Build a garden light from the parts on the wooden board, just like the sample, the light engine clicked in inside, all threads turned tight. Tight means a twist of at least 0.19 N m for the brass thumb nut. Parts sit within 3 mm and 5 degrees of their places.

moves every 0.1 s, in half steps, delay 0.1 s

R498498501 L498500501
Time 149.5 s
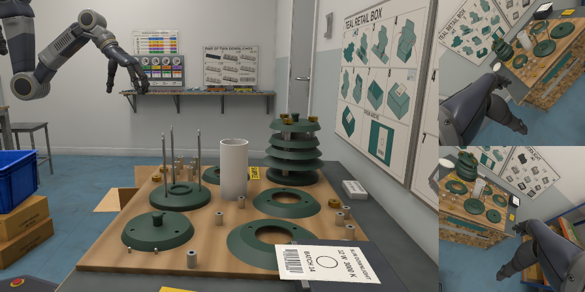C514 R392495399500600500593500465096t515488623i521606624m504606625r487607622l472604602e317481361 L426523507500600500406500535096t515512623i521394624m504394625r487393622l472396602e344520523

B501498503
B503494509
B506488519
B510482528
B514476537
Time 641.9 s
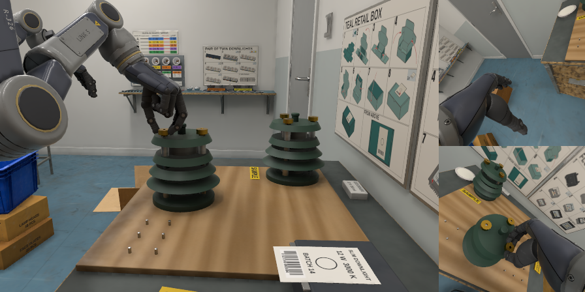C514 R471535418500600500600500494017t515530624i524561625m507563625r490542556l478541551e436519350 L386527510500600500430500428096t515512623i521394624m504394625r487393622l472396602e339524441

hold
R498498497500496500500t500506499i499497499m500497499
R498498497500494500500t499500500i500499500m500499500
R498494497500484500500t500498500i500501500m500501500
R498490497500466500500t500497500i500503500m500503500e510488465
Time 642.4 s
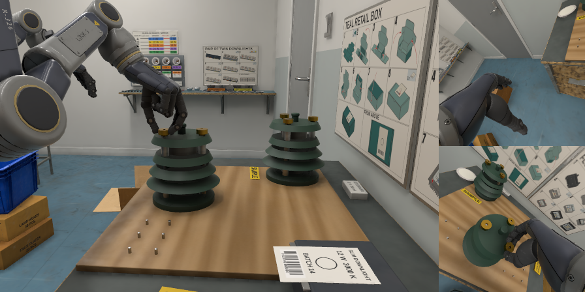C514 R471535418500600500600500497019t516529624i524562626m507564626r490542556l478541551e435519349 L386527510500600500430500428096t515512623i521394624m504394625r487393622l472396602e339524441

R499492498500436500500t500497500i500503500m500503500e530468425
R501496497500410500500m500502500e540446394
R498500497501398502500t500499500i500503500m500501500r500499502l500499502
R496500498501396502500r500498506l500498505
R496500498501398502500i499502500l500499504
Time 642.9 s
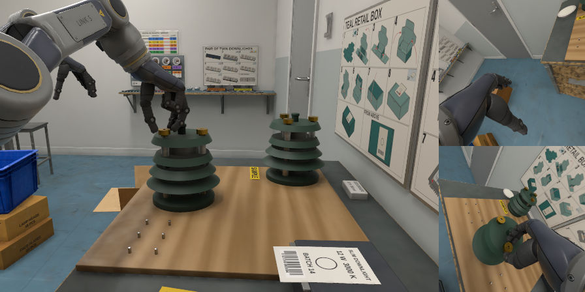C514 R471534417500600499576501564026t515526624i524566626m507567625r490541557l478541552e443509329 L386526510500600500430500428096t515512623i521394624m504394625r487393622l472396602e339524441

R499500498501402502500
R500498500503406501500m500502500r500500502l501500502
R500498500503408501500r500500502
R500496500503410501500e554442512
R501494502503408501500r500500502l500500502
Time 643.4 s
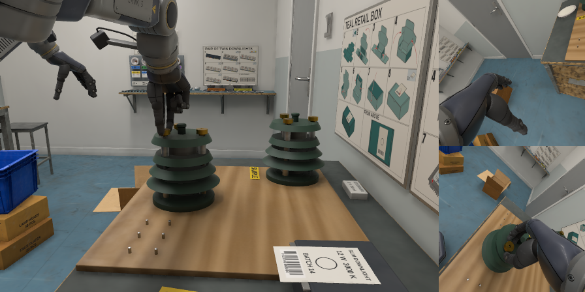C514 R471534417500600498497502600027t515526624i523568626m507568625r490540563l479539557e459484315 L386526510500600500430500428096t515512623i521394624m504394625r487393622l472396602e339524441

R499496503503404501500r500500502
R499498503501402502500l500500502
R498498501501398502500
R498498501501396502500e554480589
R498498501500398500500
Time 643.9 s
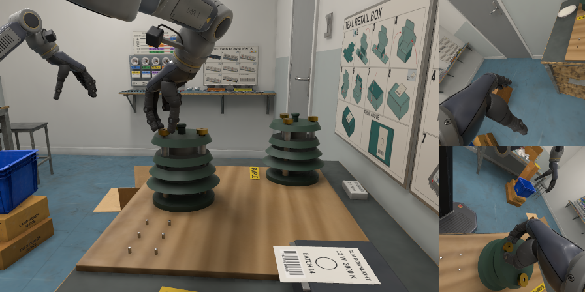C514 R471534417500600500417500556027t515526624i523568626m507568625r490540566l478539559e473478330 L386526510500600500430500428096t515512623i521394624m504394625r487393622l472396602e339524441

R498500501499398498500e546460599
R496500501500398500500e538456597
R497498499500398500500
R497498499500418500500
R497498499500460500500e505486537
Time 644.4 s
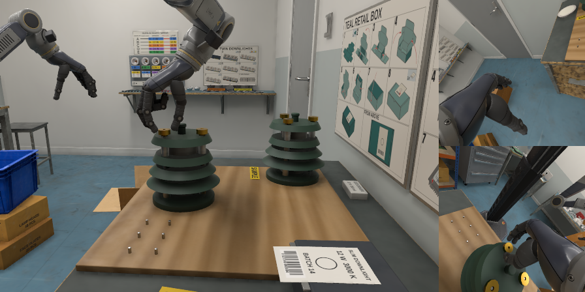C514 R471534418499600500407499464027t515526624i523568626m507568625r490540566l478539559e483469356 L386526510500600500430500428096t515512623i521394624m504394625r487393622l472396602e339524441

R499500498
hold
R499500498500500500500
hold
hold
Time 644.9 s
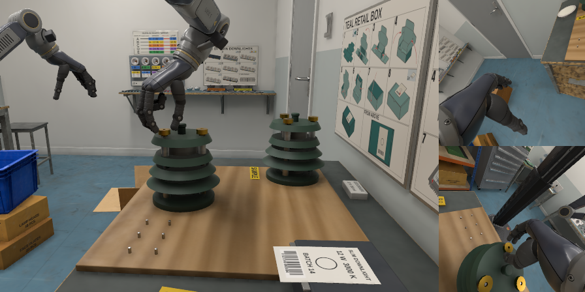C514 R471534418499600500411499455027t515526624i523568626m507568625r490540566l478539559e484468360 L386526510500600500430500428096t515512623i521394624m504394625r487393622l472396602e339524441

hold
R498504497t500503500i500496500m500497500
R498508497t500505500i500494500m500495500
R499506498500510500500i500494500
R497500499500524500500t500502500i500495500m500495500
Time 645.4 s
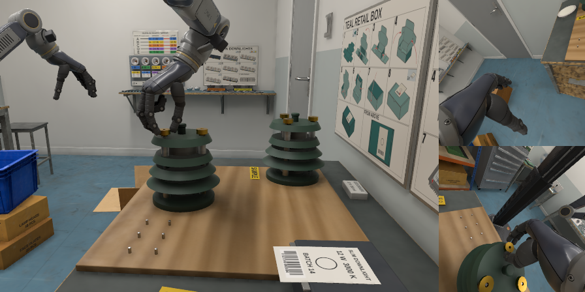C514 R471535417499600500410499456021t515528624i524564626m507565625r490540566l478539559e484468360 L386526510500600500430500428096t515512623i521394624m504394625r487393622l472396602e339524441

R497500499501556497500t500503499i500497499m500499499
R499500498501588497500t501509497i499495498m499497498r500500498l501500499e485520423
R501500497500602500500t502515496i499493497m499496498r500500497l501500497
R498500497501604502500t503514496i498492497m500495498e466524405
R498498497500604500500i498491497m500494498r500500497l501500497
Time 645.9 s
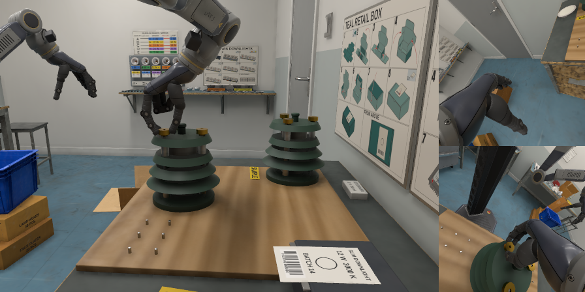C514 R471535418500600499403500525018t513530624i524563626m506563625r490540563l479539557e480473345 L386526510500600500430500428096t515512623i521394624m504394625r487393622l472396602e339524441

R496498498500604500500r500500497e451518408
R496498498502604499500t504513496l500500498
R498498497502602499500r500501497l500500498e449506426
R496500498500596500500e446522444
R496500498500590500500t504512497r500501497l500501498e446536462
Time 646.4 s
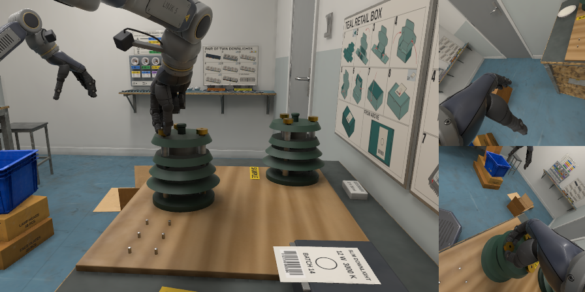C514 R471535417500600499466500594017t514531624i524564626m506563625r490540559l479540554e467477321 L386526510500600500430500428096t515512623i521394624m504394625r487393622l472396602e339524441

R496498498499588498500
R496500498499586498500e451556494
R496500501499588498500r500501499l500501499
R497500499499596498500
R499500498499602498500
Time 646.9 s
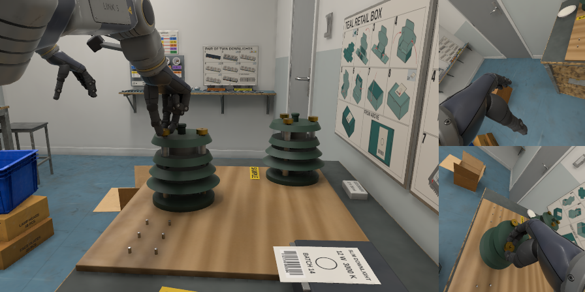C514 R471535417499600500548501588017t514530624i523563625m507563625r490541557l478541552e453492316 L386526510500600500430500428096t515512623i521394624m504394625r487393622l472396602e339524441

R500500500499604498500t505513496i499490497r500501499l500501499
R498498501499602498500
R498498501497594499500
R497498499497584499500t504515496i498492498m500497499r499501499
R496498498497560499500
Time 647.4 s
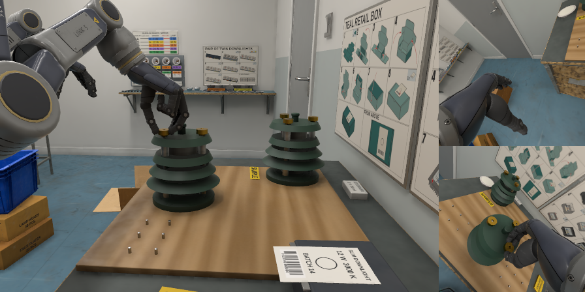C514 R471535418499600501599501514017t515529624i524562625m506562624r490542556l478542551e439515340 L386526510500600500430500428096t515512623i521394624m504394625r487393622l472396602e339524441

R496500498497526499500
R497498499499506498500
hold
Rt504513496
Rt502506499i500496499m500498500
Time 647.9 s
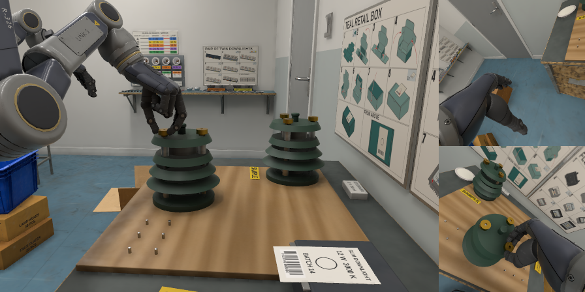C514 R471535417500600501600500494017t515530624i523563626m506562625r489543555l478542551e436519349 L386526510500600500430500428096t515512623i521394624m504394625r487393622l472396602e339524441

R499498498497496499500t500499500i500501500m500501500
R497496499500488500500t500498500i500502500m500502500
R497492499500476500500t500497500i499503500m500503500e506492477
R499490498500450500500t500497500i500503500m500503500e527474444
R501494497500420500500t500499500i500502500e540454404
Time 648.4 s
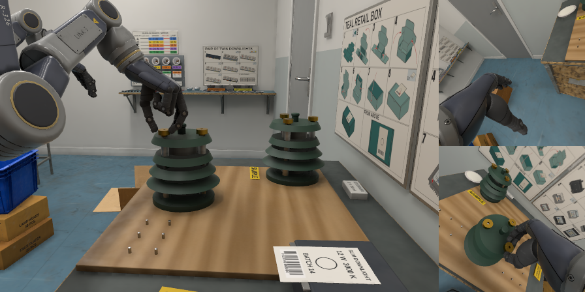C514 R471534418500600500600500509023t515527624i523566626m506565625r489543555l478542551e437518347 L386526510500600500430500428096t515512623i521394624m504394625r487393622l472396602e339524441

R499500496500404500500i500503500r500499502l500499501
R497500495500398500500i500501500m500501500r500498504l500499502
R495500496501398502500m500501500r500498507l501498505
R496500498501400502500t500499500i500499499l501499503
R500498500501404502500l501498505
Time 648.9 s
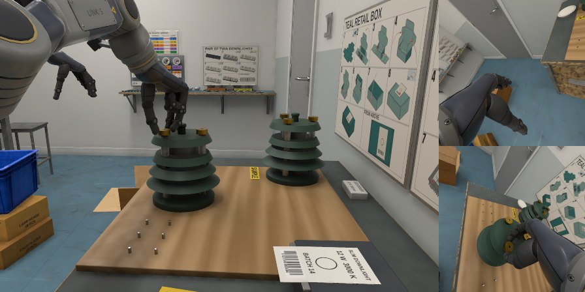C514 R471534417500600499554501584026t515526624i523568626m506566625r490541561l478540554e448500320 L386526510500600500430500428096t515512623i521394624m504394625r487393622l472396602e339524441

R501498502501408502500r500500502l501499504
R501498502503410501500r500500502l501499503
R501496502503410501500r500500502e545464525
R500496500503410501500l500500501
R498498501501406502500r500500501
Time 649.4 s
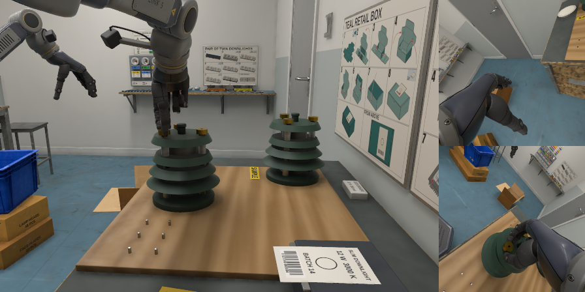C514 R471534417500600499470501595027t515526624i523568625m506568625r490541565l479539559e464479317 L386526510500600500430500428096t515512623i521394624m504394625r487393622l472396602e339524441

R498498501501400502500
R497498502500398500500r500500501e556482585
R497498502500398500500
R498498501500398500500e545474597
R497498499500398500500e540460601
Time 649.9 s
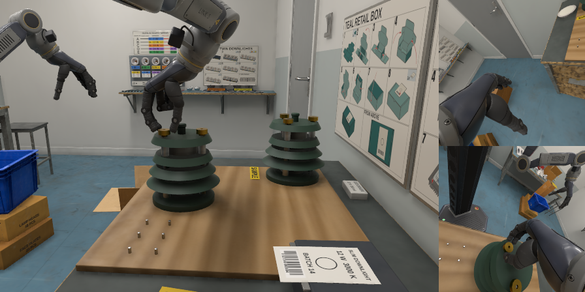C514 R471534417500600500405500530027t515526624i523568625m506568625r490541566l478539559e477476338 L386526510500600500430500428096t515512623i521394624m504394625r487393622l472396602e339524441

R497500499500398500500e531460597
R497500499500402500500
R497498499500436500500
hold
R499500498
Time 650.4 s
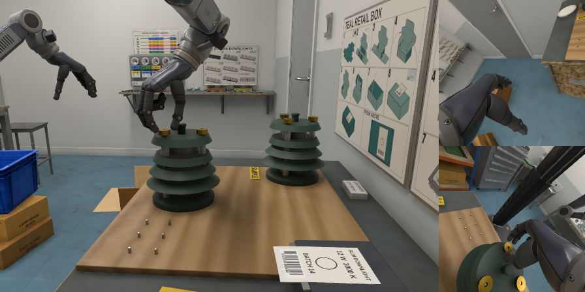C514 R471534418499600500411499455027t515526624i523568625m506568625r490541566l478539559e484468360 L386527510500600500430500428096t515512623i521394624m504394625r487393622l472396602e339524441

hold
hold
hold
hold
hold
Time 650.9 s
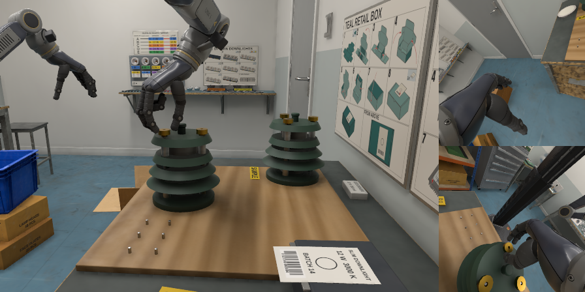C514 R471534418500600500411500455027t515526624i523568625m506568625r490541566l478539559e484468360 L386526510500600500430500428096t515512623i521394624m504394625r487393622l472396602e339524441

R499500498
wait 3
R497504499t500505500i500496500m500495500
R497508499
R497504499500508500500m500495500e501498497
R499500498500524500500t500499500i500496500m501500500e499500484
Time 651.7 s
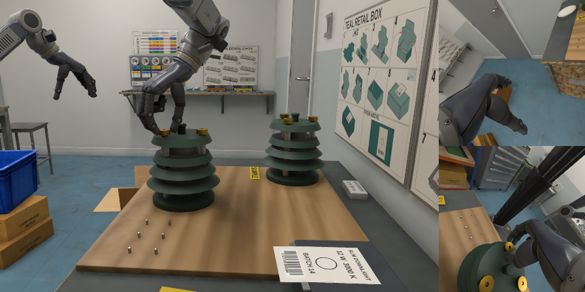C514 R471535418500600500410500455021t515528624i523565625m506564625r490541566l478539559e484469360 L386526510500600500430500428096t515512623i521394624m504394625r487393622l472396602e339524441

R499500498502558499500t500502499i501500500m500499499
R499500498501588497500t501508498i500498499m500496498r500500499l501500499e484522422
R499500498500600500500t501513497i499496499m499493498r500500497l501500497
R499498498500604500500i499494498e468522404
R499498498500604500500t502512497i499493498m500493498r500500497
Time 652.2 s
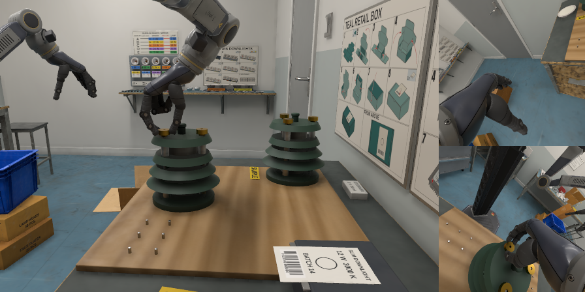C514 R471535417500600500401500515018t514530624i524564625m506564625r490541565l479539558e480473345 L386526510500600500430500428096t515512623i521394624m504394625r487393622l472396602e339524441

R498498497500604500500t502510497r500500497l501501497e453514407
R497498499502604499500t502512497m500493497
R499498498502602499500r500500497e450502425
R498500497500594500500r500501497l500500498e455506443
R496500498500586500500i498493498l500500498e452528460
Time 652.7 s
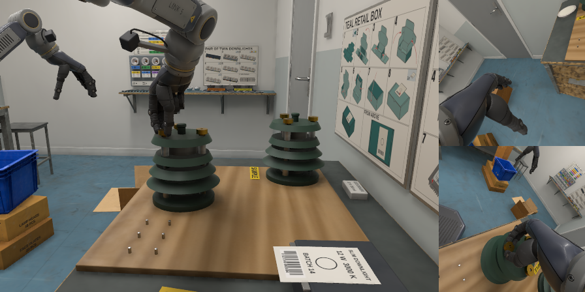C514 R471535417500600500458500591017t515531624i524564625m506563625r490540560l479540554e468476321 L386526510500600500430500428096t515512623i521394624m504394625r487393622l472396602e339524441

R497500499500584500500e450546475
R497500499500584500500r500501498l500501498
R497500499499584498500
R497500499499592498500
R500498500500600500500r500501499l500501500
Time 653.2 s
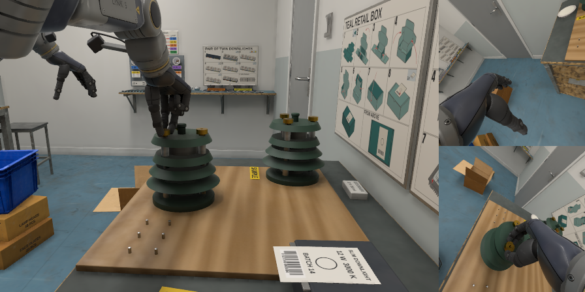C514 R471535417500600500537500593017t514531624i524564625m506563625r490542557l478541551e454489315 L386526510500600500430500428096t515512623i521394624m504394625r487393622l472396602e339524441

R502500499498606501500
R500498500497604499500
R500498500497596499500
R500498500497590499500
R498500497497566499500t504514495i499495498m500495498
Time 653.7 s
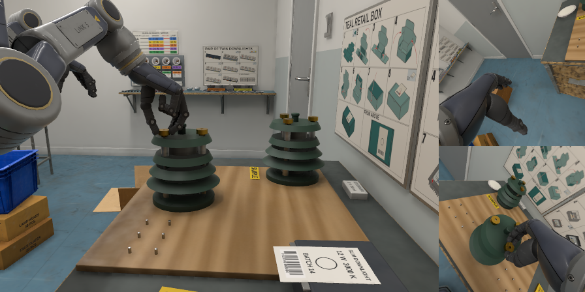C514 R471535418499600501597500524018t514530625i523563625m506562625r490543556l478542551e440514338 L386526510500600500430500428096t515512623i521394624m504394625r487393622l472396602e339524441

R496500498497530499500
hold
Rt503512497i499495499
R499498498500500500500t503510498m500496499
R499498498t501505499i500498500m500498500
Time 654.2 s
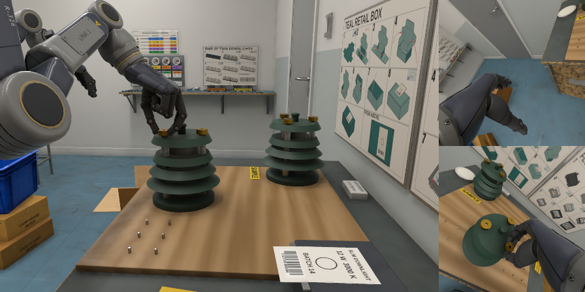C514 R471535418500600500600500494018t515530624i523564625m506563625r490543556l478542551e437518349 L386526510500600500430500428096t515512623i521394624m504394625r487393622l472396602e339524441

R499498498500496500500t499500500i500500499m499500500
R499496498500488500500t500499500i500501500m500502500
R498492497500478500500t500498500i500503500m500503500
R499492498500456500500e514484452
R500496500500426500500e527462417
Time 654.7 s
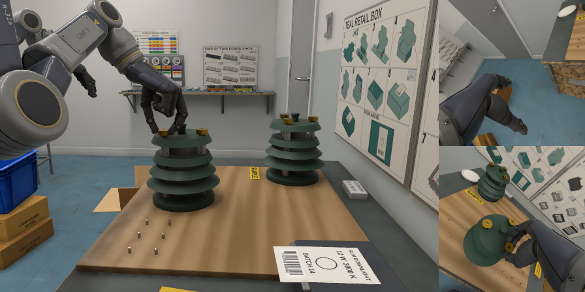C514 R471534417500600500600500503022t514528624i524565625m506565625r490543556l478542551e437518346 L386526510500600500430500428096t515512623i521394624m504394625r487393622l472396602e339524441

R498498497500408500500t500499500i500499500m500502500r500499502l500499501
R497500495501400502500i500499500r500498504l500500503
R498500497501398502500r500499504
R497500499501400502500i500501500r500499504l500500503
R497498499501402502500i500501500r500500503
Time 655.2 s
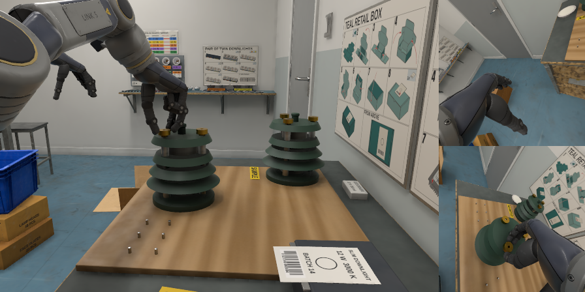C514 R471534417500600499564501577025t514527624i524566625m506567625r490541560l478542554e447501321 L386526510500600500430500428096t515512623i521394624m504394625r487393622l472396602e339524441

R498498501501406502500
R501498502503412501500m500502500l500499501
R501498502503412501500m500501500r500500501e548458521
R500496500501410502500
R498496501501406502500m500499500l501500501
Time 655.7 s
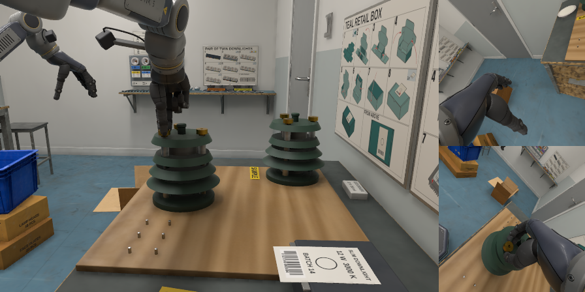C514 R471534417501600499481501598026t514527624i524568625m506568625r490541563l478540556e463479317 L386526510500600500430500428096t515512623i521394624m504394625r487393622l472396602e339524441

R498498501501402502500t501499500r500500502l501499502
R497500502501398502500l501499503e553488585
R497498502500396500500
R498498501500398500500r500499501e547474596
R497498499500398500500
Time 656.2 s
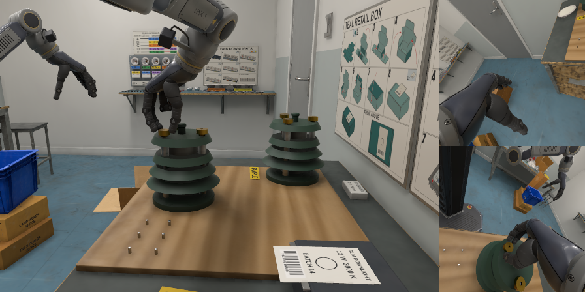C514 R471534417500600500410500543026t515526624i524568625m506568625r490541565l479539559e477476337 L386526510500600500430500428096t515512623i521394624m504394625r487393622l472396602e339524441

R497500499500398500500e529474598
R498500501500400500500
R498498501500428500500e511478564
R497498499
hold
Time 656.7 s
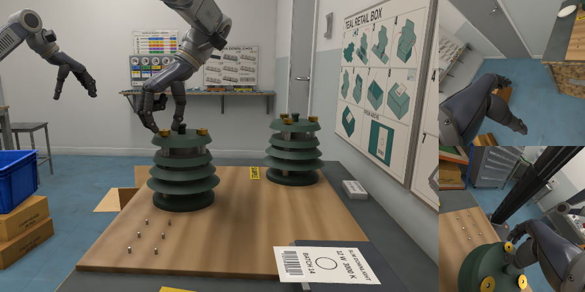C514 R471534418499600500410499457027t515526624i524568625m506567625r490540566l479539559e483469360 L386526510500600500430500428096t515512623i521394624m504394625r487393622l472396602e339524441

R498500497502500499500
hold
Rt500502500i500499500m500498500
R497502499t500505500i500496500m500495500
R497508499i500496500m500495500
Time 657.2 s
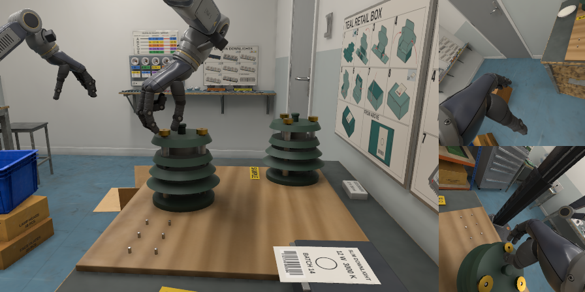C514 R471534417500600500411500455026t515526624i524567625m506567625r490540566l479539559e483469360 L386526510500600500430500428096t515512623i521394624m504394625r487393622l472396602e339524441

R499506498499506498500t500505500i500495500m500495500
R499502498499518498500t500501500i499500500m500499500
R498500497500546500500t500507498i499498499m500497498r500501499
R498502497500580500500t501512496i499496498m500494497r500500497l500500497e486520432
R499500498500600500500t502515495i500494498m500493496
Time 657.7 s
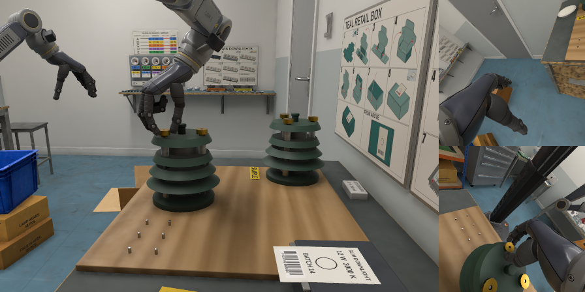C514 R471535417500600500404500472020t515529625i523564625m506564626r490540565l479539559e483471356 L386526510500600500430500428096t515512623i521394624m504394625r487393622l472396602e339524441

R499498498500604500500i500495499m500492497r500500497l501500497e469524406
R499498498502604499500t502513496r500500497l501501498
R498498497502604499500i499495499m499491497r500500497l501501498e450522406
R498498497500604500500r500500497l500500498
R499500498500604500500r500500497l500500498e447510423
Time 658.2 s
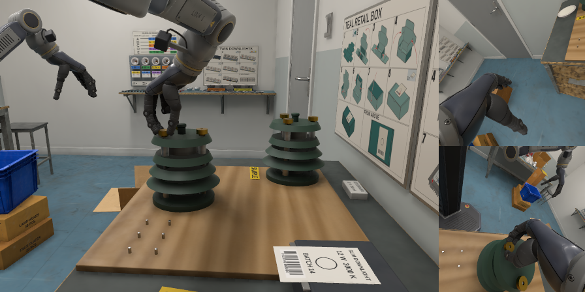C514 R471535417500600500423500563017t515531624i524563625m507564625r490540561l479540555e473477330 L386526510500600500430500428096t515512623i521394624m504394625r487393622l472396602e339524441

R499500498502598499500
R498500497501590497500t501512497i499494498r499501498l500501498e450520454
R498500497499588498500
R496500498500586500500e449552488
R496500498499586498500r500501499l500501499
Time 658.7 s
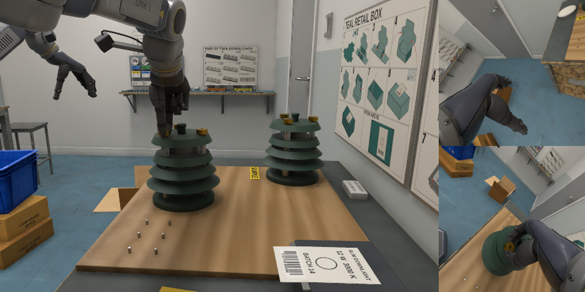C514 R471535417499600500503500600017t515531624i524563625m506564625r490541557l479541552e459482315 L386526510500600500430500428096t515512623i521394624m504394625r487393622l472396602e339524441

R499500498499594498500
R499498498499602498500
R503500498497606499500t504512497i499496499m499492497r500502499
R503500501498604501500m499490496
R502498499497594499500
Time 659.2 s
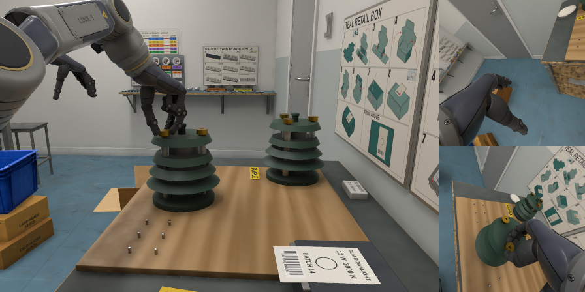C514 R471535418500600501581500559017t516531624i524562625m506564626r490542556l478542551e443507326 L386526510500600500430500428096t515512623i521394624m504394625r487393622l472396602e339524441

R501498497497584499500t500514496m500492497
R498498497499570498500
R497500495499538498500e484516549
Rt500511497i500498500m499494497
R498500497498500501500t500509497
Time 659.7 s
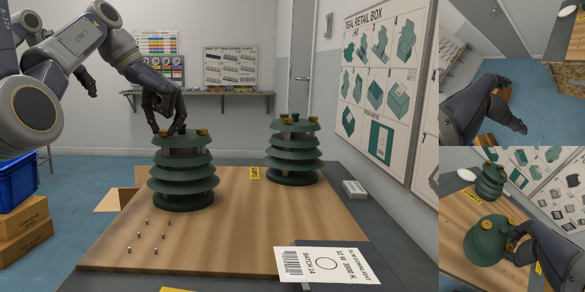C514 R471535418500600501600500495017t516530624i523562625m507563626r490543556l478542551e434519349 L386527510500600500430500428096t515512623i521394624m504394625r487393622l472396602e339524441

Rt500511497i500497499
Rt499512496i499496498m500492496
Rt500508498i499497499m500495498
R498498497t500502500i500500501m500499500
R498496497500492500500t500499500i500501501m500501500
R498494497500480500500t500498500i500502500m500502500
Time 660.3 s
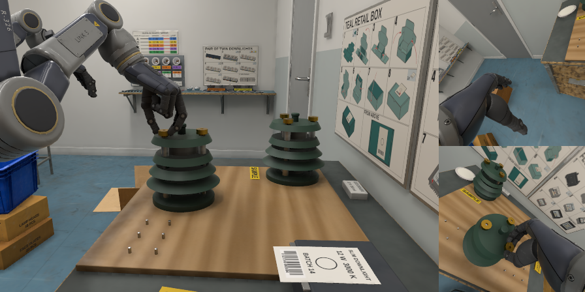C514 R471535418500600500600500494018t516530624i524563625m506564626r490543556l478542551e435520350 L386526510500600500430500428096t515512623i521394624m504394625r487393622l472396602e339524441

R501490497500462500500t500496500i500503500m500503500e512486461
R502492499500432500500m500503500e532464421
R499498498500408500500t500498500i500503500e540444390
R497502495500398500500t499499500r500499502l500499501
R495502496501396502500r500498506l501498505
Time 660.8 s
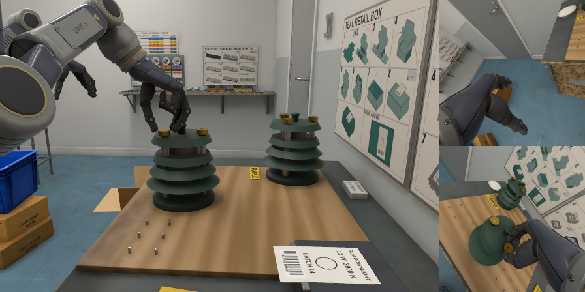C514 R471534418500600499590500543026t517526625i524567626m506568626r490543556l478542551e440512334 L386526510500600500430500428096t515512623i521394624m504394625r487393622l472396602e339524441

R496500498501398502500r500498505l500498504
R497498499501402502500t499500500
R499498503501404502500m501502500r500500502l500500502e568408472
R499498503503406501500m501502500r500500502
R499496503504408502500r500500502
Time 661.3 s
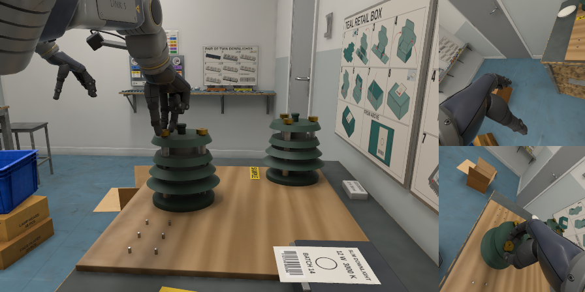C514 R471535417500600498518502598027t515526624i524569626m506568625r490541561l478540555e456487315 L386526510500600500430500428096t515512623i521394624m504394625r487393622l472396602e339524441

R501494502504408502500r500500502l500500502
R498496501501404502500r500500502l501499502
R498498501500400500500m500499500r500500502l500500502
R499498503500396500500
R497498502501396502500r500499501l500500501e553480592
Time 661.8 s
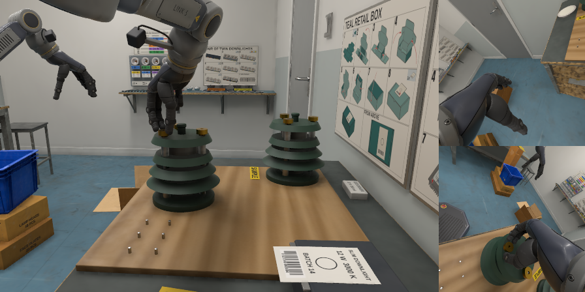C514 R471534417500600499433501574027t515526624i524568626m507568625r490541565l479539559e470479327 L386526510500600500430500428096t515512623i521394624m504394625r487393622l472396602e339524441

R497498502501398502500
R498498501500398500500e542460597
R497500499499398498500
R497500499500400500500e522466591
R497498499500430500500
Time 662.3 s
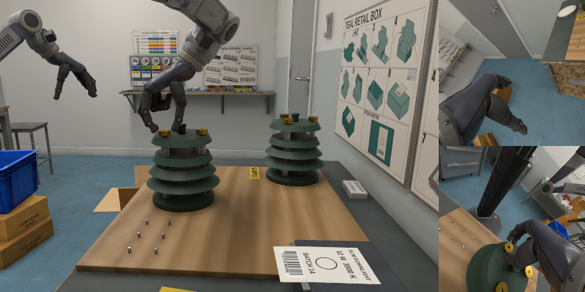C514 R472534417500600500401500485027t515526624i524568626m507568625r490540566l478539560e482471352 L386526510500600500430500428096t515512623i521394624m504394625r487393622l472396602e339524441

R498498501500470500500
hold
R498500497
Rt500502500i500498500m500498500
R499502498t500505500i500494500m500495500
